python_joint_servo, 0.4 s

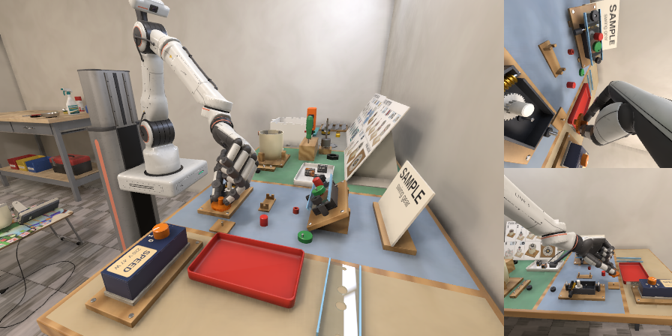R joints 22 5 126 -106 32 47, 536 -355 87, -13 -75 -65, 99 -17 0, 0, tips 20 53 177, 23 84 178, 9 62 98, -14 58 87, -31 57 78. Torso joints 391. Base. Camera 774 -805 340, -31 89 -34, 95 32 -3
arm.servo_j([0.390, 0.079, 2.194, -1.858, 0.559, 0.821])
arm.gripper.move(0.000)
arm.move_thumb(0.020, 0.053, 0.177)
arm.move_index(0.023, 0.084, 0.178)
arm.move_middle(0.009, 0.062, 0.098)
arm.move_ring(-0.014, 0.058, 0.087)
arm.move_little(-0.031, 0.057, 0.078)
torso.move(0.391)
base.move(0.000, 0.000, 0.000)

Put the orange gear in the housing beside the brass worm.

arm.servo_j([0.239, -0.013, 2.260, -1.712, 0.769, 0.703])
arm.move_thumb(0.021, 0.058, 0.176)
arm.move_index(0.023, 0.081, 0.177)
arm.move_ring(-0.014, 0.058, 0.086)
arm.move_little(-0.030, 0.057, 0.078)
